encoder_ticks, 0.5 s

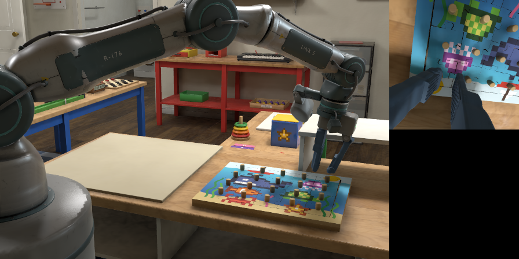R joints 34 67 47 8 72 -41, 654 -382 61, 0 15 -99, -7 99 15, 21. Torso joints 175. Base. Camera -434 -660 461, 83 49 -27, 50 -86 0
2434,2810,2577,2135,2863,1587,21,175,0,0,2048

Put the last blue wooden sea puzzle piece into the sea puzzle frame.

2350,2604,2959,2120,2661,1658,90,175,0,0,2048
